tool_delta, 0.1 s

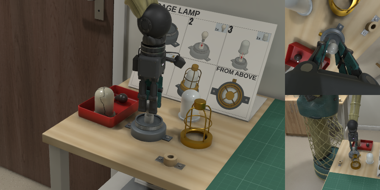R 47 585 1147, 0 100 1, -29 1 -96, 29. Camera 678, 2 44 90, 100 -5 0

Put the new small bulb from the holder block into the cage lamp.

R499500501500500493513
